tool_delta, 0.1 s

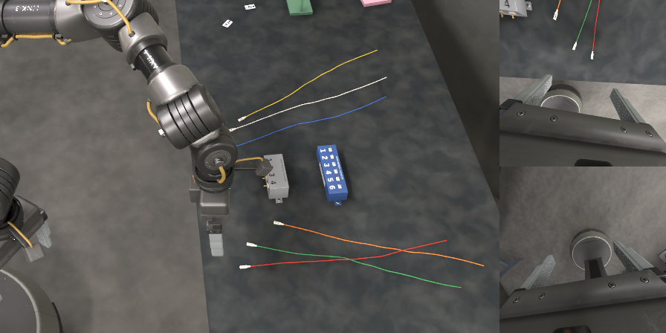R -352 1047 636, 0 100 0, -51 0 -86, 110. L -31 1113 772, 5 100 -5, -2 -5 -100, 110. Camera 1229, 2 78 63, 100 -2 0

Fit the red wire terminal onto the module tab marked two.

R500500500 L511496491505506498500
